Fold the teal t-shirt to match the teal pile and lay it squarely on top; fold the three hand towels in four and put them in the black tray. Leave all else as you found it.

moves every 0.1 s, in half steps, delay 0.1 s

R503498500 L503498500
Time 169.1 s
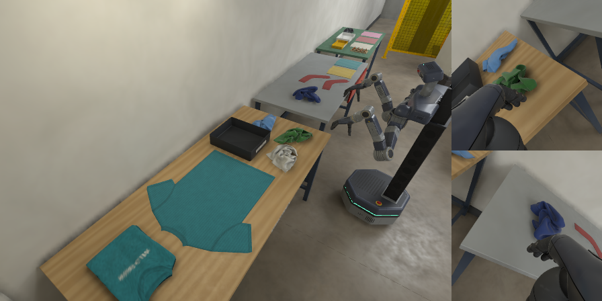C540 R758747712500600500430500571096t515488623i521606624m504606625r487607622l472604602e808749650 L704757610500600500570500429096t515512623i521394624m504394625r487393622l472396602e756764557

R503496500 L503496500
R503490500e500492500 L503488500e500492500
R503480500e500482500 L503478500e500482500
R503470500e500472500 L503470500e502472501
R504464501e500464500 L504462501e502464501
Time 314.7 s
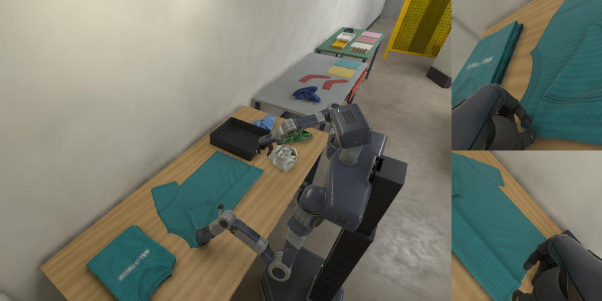C540 R558741531500600500406500534020t515522624i515571625m506543575r490540566l479539560e654688556 L475790418500600500600500502000t515463623i517444624m506457569r490460562l479461556e561769377

L497498498500502500500t500507501i499493501m500499503r500500502
L497498498t500506500i500495500m500500502r500500502l500500501
L498496496500502500500t500501500i500499500
L498492496500506500500t500502500i500498500
L498488496500510500500t500502500i500498500e492492487
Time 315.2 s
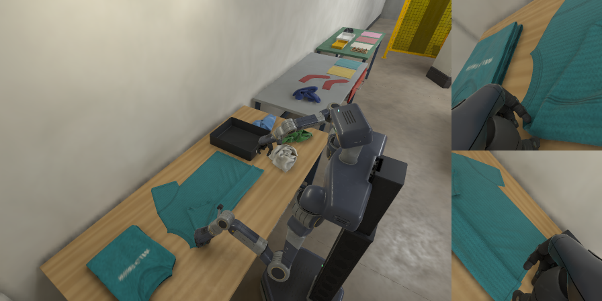C540 R558741531500600500406500534020t515522624i515571625m506543575r490540566l479539560e654688556 L474790417500600500600500499012t515473625i515434626m506457574r490460566l479461559e560768376

L498482496500510500500e489490484
L498478496500510500500t500502500i500498500e488492486
L499474494502510501500
L498468496500512500500t500502500i499498500
L498466496500512500500
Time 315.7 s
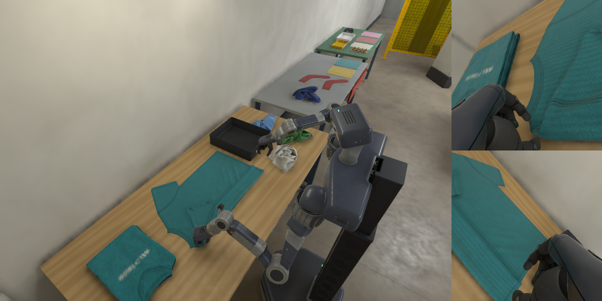C540 R558741531500600500406500534020t515522624i515571625m506543575r490540566l479539560e654688556 L473784416500600500599500490016t515475624i515431626m506457574r490460566l479461559e558766373

L498468496500510500500i500499500
L501480496
L501492498
hold
hold
L504482505500510500500
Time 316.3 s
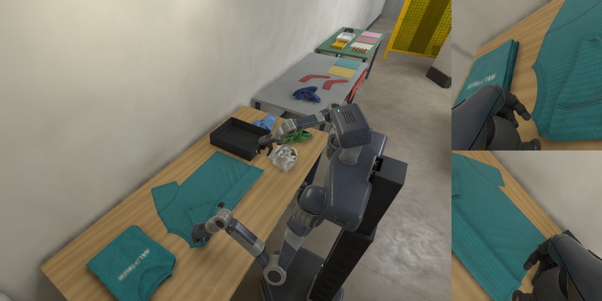C540 R558741531500600500406500534020t515522624i515571625m506543575r490540566l479539560e654688556 L472779416500600499599500484018t515476624i515430626m506457574r490460566l479461559e554764371

L503462512500522500500
L504448515500528500500
L505442516500530500500e458468479
L506436519501532498500e456462479
L506434519501534498500e453460482
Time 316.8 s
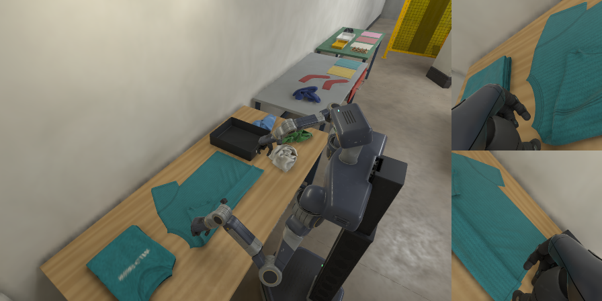C540 R558741531500600500406500534020t515522624i515571625m506543575r490540566l479539560e654688556 L473769419500600499594500465018t515476624i515430626m506457574r490460566l479461559e547759367

L506434519500536500500
L506434519500534500500
L504436521503532500500
L506440519503532500500
L506446515500528500500
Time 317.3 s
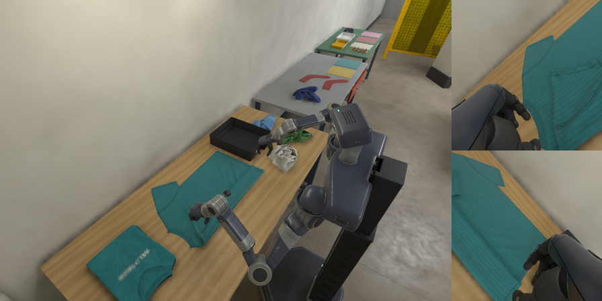C540 R558741531500600500406500534020t515522624i515571625m506543575r490540566l479539560e654688556 L474750425500600500577500436018t515476624i515430626m506457574r490460566l479461559e535748364

L505456514500522500500
L502474507500514500500
hold
hold
hold
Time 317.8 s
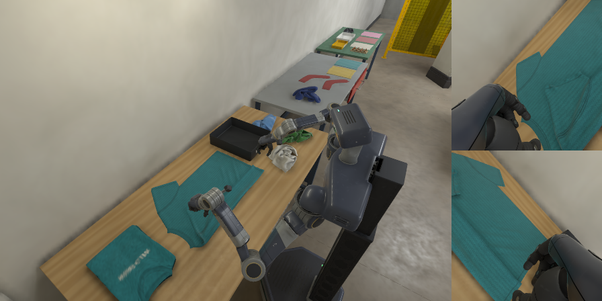C540 R558741531500600500406500534020t515522624i515571625m506543575r490540566l479539560e654688556 L474741428500600500565500424018t515476624i515430626m506457574r490460566l479461559e529741365

hold
hold
Re495524504
Re497548508
Re495550506
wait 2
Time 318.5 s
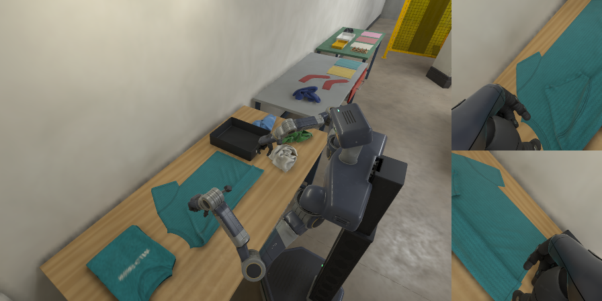C540 R558741531500600500406500534020t515522624i515571625m506543575r490540566l479539560e654695557 L474741428500600500565500424018t515476624i515430626m506457574r490460566l479461559e529741365

hold
hold
B506500500
B516500500
B526500500
B535500500
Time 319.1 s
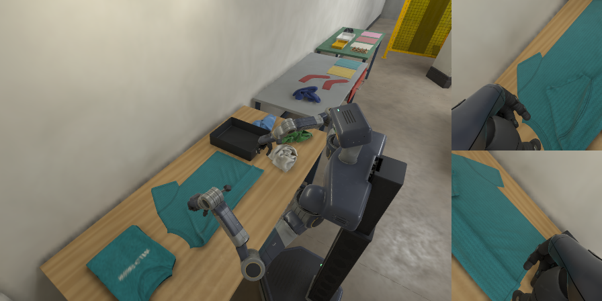C540 R556741532499600501406499534020t515522624i515571625m506543575r490540566l479539560e651696559 L473741429499600500565500424018t515476624i515430626m506457574r490460566l479461559e526741367

B544500499
B549500499
B551500500
B551500500
B549500499
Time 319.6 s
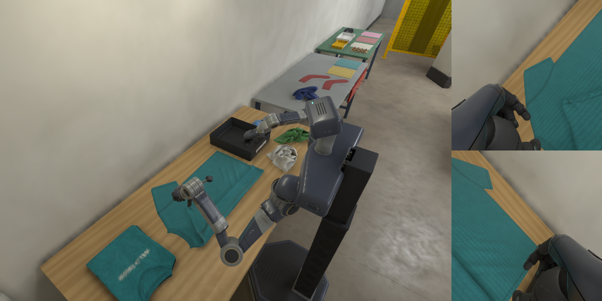C540 R535742547500600500406500534020t515522624i515571625m506543575r490540566l479539560e631696573 L451742443500600500565500424018t515476624i515430626m506457574r490460566l479461559e506741381

B544500499
B537500500
B529500500
B519500500
hold
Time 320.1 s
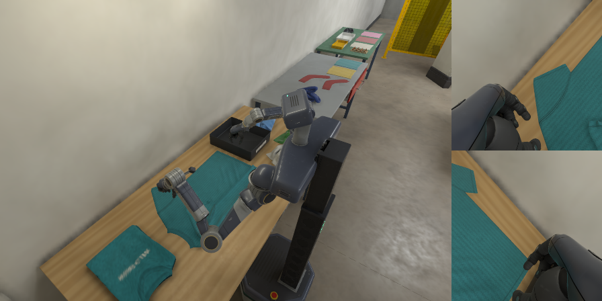C540 R517742559500600500406500534020t515522624i515571625m506543575r490540566l479539560e613696585 L434742456500600499565500424018t515476624i515430626m506457574r490460566l479461559e488741393

hold
hold
hold
hold
hold
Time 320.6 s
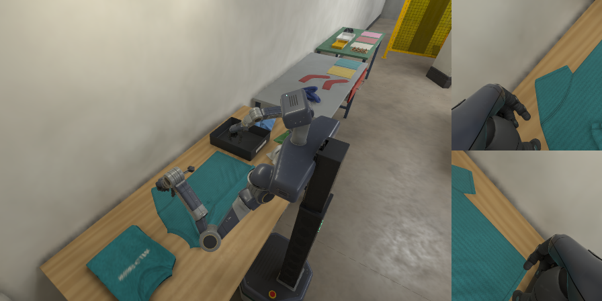C540 R516741560500600500406500534020t515522624i515571625m506543575r490540566l479539560e612696586 L432741457499600500565500424018t515476624i515430626m506457574r490460566l479461559e486741394

hold
hold
hold
hold
hold
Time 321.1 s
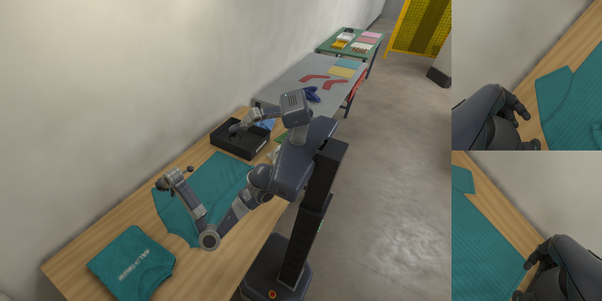C540 R515741560500600500406500534020t515522624i515571625m506543575r490540566l479539560e611696586 L432741457500600500565500424018t515476624i515430626m506457574r490460566l479461559e486741394

R500508500e497510500 L500508500e499508502
R501524498e497526500 L503524500e499524502
R503540500e500540500 L503538500e500538500
R503548500e500546500 L501546498e502544501
R503548500e500546500 L501548498e503546502
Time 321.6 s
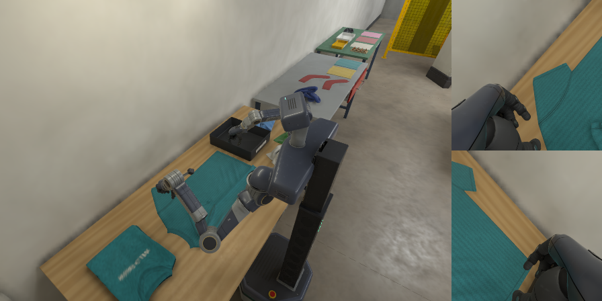C540 R515747561500600500406500534020t515522624i515571625m506543575r490540566l479539560e611701586 L432747457500600500565500424018t515476624i515430626m506457574r490460566l479461559e486746394

R501542498e497542500 L503542500e502542501
R501530498e497536500 L503532500e496534502
R503516500e497522500 L503516500e492522501
hold
R503498500
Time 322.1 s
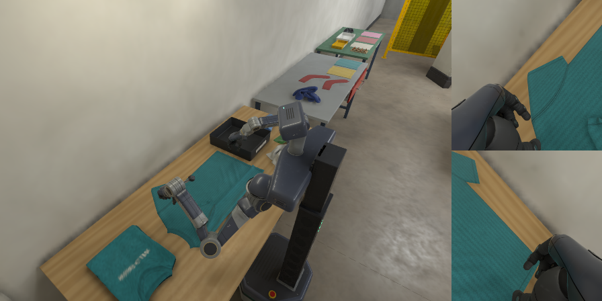C540 R515757561500600500406500534020t515522624i515571625m506543575r490540566l479539560e611711586 L432757457500600500565500424018t515476624i515430626m506457574r490460566l479461559e486757394

L501498498
hold
hold
Le499484482
Le500462457
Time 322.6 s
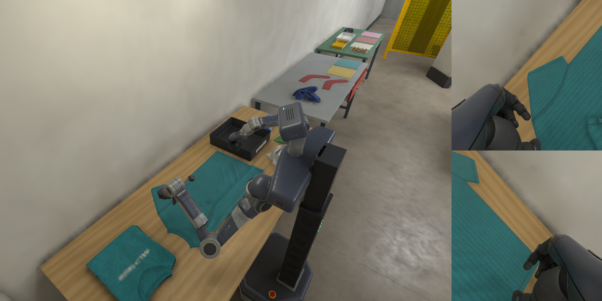C540 R515757561500600500406500534020t515522624i515571625m506543575r490540566l479539560e611711586 L432757457500600500565500424018t515476624i515430626m506457574r490460566l479461559e486757394

Le501450448
Le501442448
Le503436450
Le503434457
Le503426460
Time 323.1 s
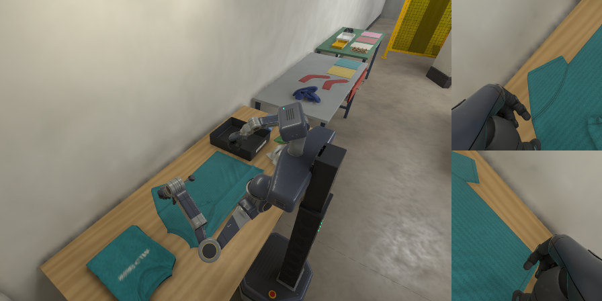C540 R515757561500600500406500534020t515522624i515571625m506543575r490540566l479539560e611711586 L432757457500600499565500424018t515476624i515430626m506457574r490460566l479461559e486742381

Le505422464
Le506422472
Le504434481
hold
hold
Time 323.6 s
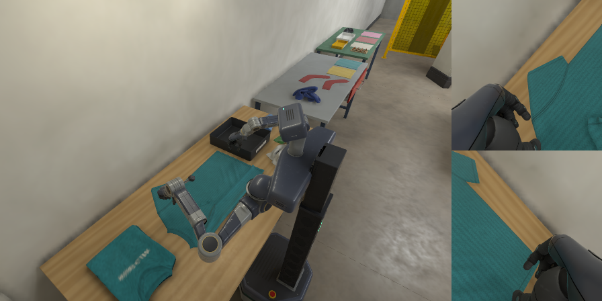C540 R516757560500600500406500534020t515522624i515571625m506543575r490540566l479539560e611711586 L432757457500600499565500424018t515476624i515430626m506457574r490460566l479461559e488722372

hold
hold
hold
R485500514503502500500 L487502523500496500500
R465500526507506498500t501501500i500501500 L473504549500494500500
R455504536508508496500t500506499i500496499m500500499r500500499l500500499 L460508565500492500500
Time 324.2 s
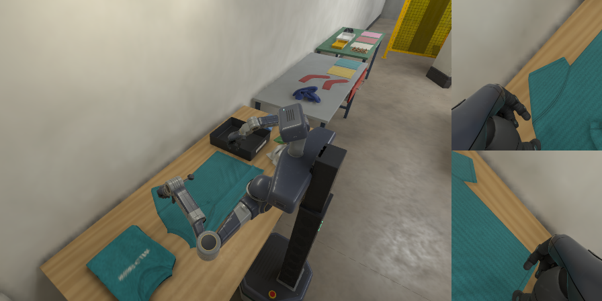C540 R514757562500600501406500534020t515522624i515571625m506543575r490540566l479539560e610711587 L430757459500600500566500425018t515476624i515430626m506457574r490460566l479461559e486721374

R451508541509510494500t500501500i500498500m500500499l499500500e450490503 L454512571500490500500e453490562
R455510543511510496500t500504500i500497500l500500499e447486500 L453516572500490500500e451490568
R455510543512510497500t500498501i500500501m500500501l500500501e448492499 L452520574500490503500t500499500i499501500e454500578
R456516545512510497500t500499500m500500501r500500501l501500500e447498497 L450526575500488503500e458504579
R457520547512512494500e448500496 L447532573500488503500e464506583
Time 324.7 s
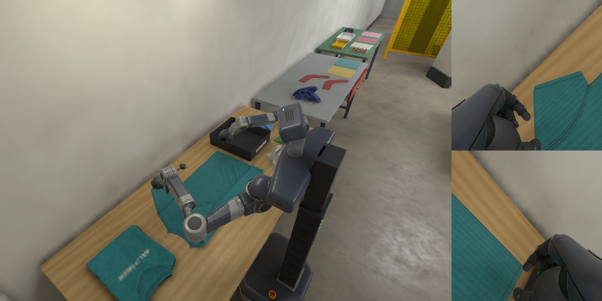C540 R500759575506599511410501543016t515525625i515569625m506543574r490540566l479539560e596709587 L416762481500600500573499431017t515476624i515431626m506457574r490460566l479461559e473720392

R459524547512512494500e449504494 L444534571500488503500e470512590
R463528542512510497500e453508492 L445536566502488501500e476512592
R470534540512510497500 L447538563502490501500e484516591
R475540539511508496500 L449540557500492503500e491516588
R478552536508506496500 L453544549502492504500
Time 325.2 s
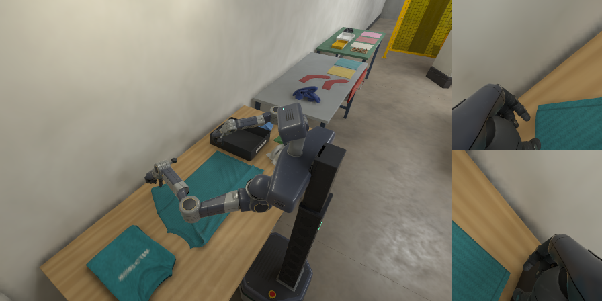C540 R489768588513597521415500553017t515525624i515570626m506543574r490540566l479539560e582710585 L401772500501600500579499439017t515475624i515431626m506457574r490460566l479461559e466723416

R482566534507506498500 L455548543502494504500
R487568530507506498500 L459548537502494504500
R493562525506504499500e480528493 L468542529
R498536513503502500500 L484524515500498503500
hold
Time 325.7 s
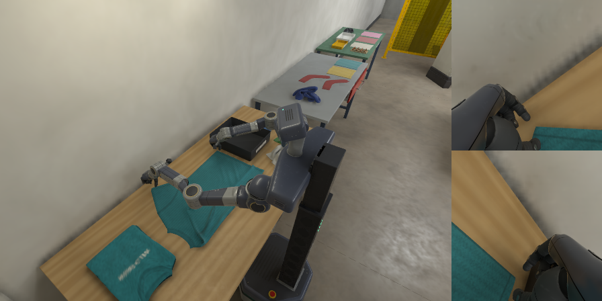C540 R485785597518595525418500557017t515525624i515570626m506543574r490540566l479539560e575718584 L390785511500600501582501443017t515475624i515431626m506457574r490460566l479461559e467728438

hold
hold
hold
hold
hold
R500498500
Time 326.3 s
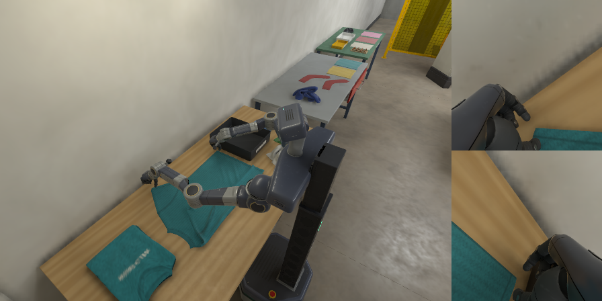C540 R485785597517595525418500557017t515525624i515570626m506543574r490540566l479539560e575719583 L390785511499600501582501443017t515475624i515431626m506457574r490460566l479461559e467728440

hold
hold
hold
R500508500 L504506498
R500516500 L505516496
R500520500 L505520496
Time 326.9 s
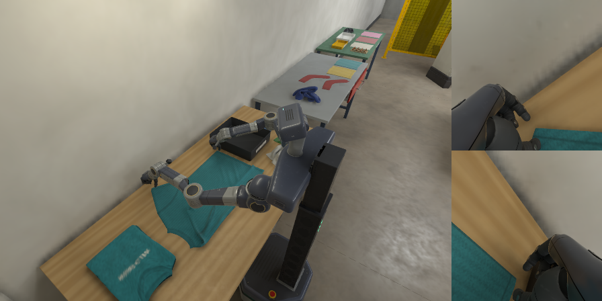C540 R485786597517595525418500557017t515525624i515570626m506543574r490540566l479539560e574719583 L390786511499600501582501443017t515475624i515431626m506457574r490460566l479461559e467728440

R500520500 L505518496
R500518500 L504516498
R503518500502500501500 L504516498
R503518500 L504516498502500501500
R501518498 L504516498
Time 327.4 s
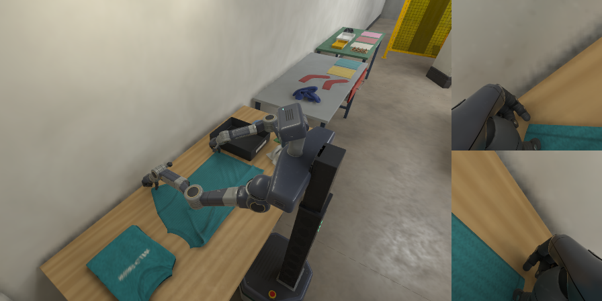C540 R484791597517595525418500557017t515525624i515570626m506543574r490540566l479539560e574723583 L390791511499600501582501443017t515475624i515431626m506457574r490460566l479461559e468731440

R501510498
L504506498
hold
hold
R503506500i499499499 Li501503499
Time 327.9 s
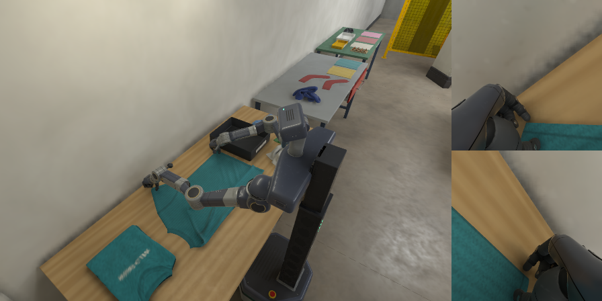C540 R484794597517595526418499557017t514524624i515569626m506543574r490540566l479539560e573724582 L390793511498600502582502443016t515475624i515431626m506457574r490460566l479461559e468732440

R504506498t501506499i500493498m500500499r500500499 L505506496t500497500i500504499
R507506498t502517496i502483495m500500497r500500497l500500498 L506506495t501494499i501507499r500500499
R507504498t503522493i503479493m500500497l500500497 L506506495t501498500i500502500
R507504498t501498501i499504502m500500501r500500501l500500501 L505506496t501492498i501507498
Rt501498502i499504503r500500502l500500501 L505506496t502478493i503520493m500500497r500500498l500500498
